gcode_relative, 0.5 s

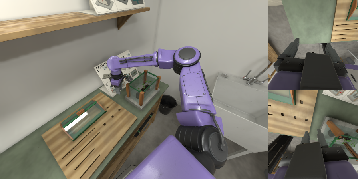R 543 -241 203, 0 0 -100, 63 -78 0, 30. L 400 440 381, 0 0 -100, 0 -100 0, 94. Base. Head -37 46. Camera 115 -48 686, 56 -42 -72, -60 -80 0

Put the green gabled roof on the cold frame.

T1 G91 G1 X20.8 Y80.8 Z-14.2 A0.3 B-0.2 C19.2 S33.0
